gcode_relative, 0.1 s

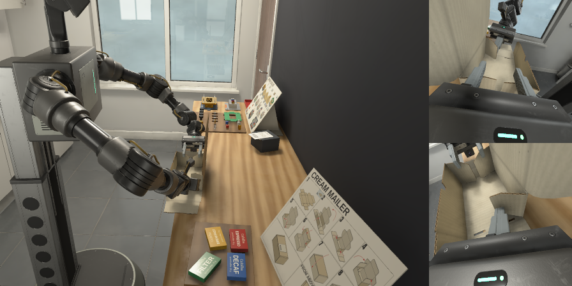R 514 -70 33, 32 80 -50, 93 -37 0, 0. L 521 107 78, -15 -97 -19, -99 16 -3, 61. Base. Camera 448 -1234 746, 12 90 -41, 99 -11 4

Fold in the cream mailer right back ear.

T1 G91 G1 X5.5 Y4.7 Z0.1 A0.0 B0.0 C0.0 S0.3
T2 G91 G1 X0.0 Y0.0 Z0.0 A0.0 B0.0 C0.0 S63.5
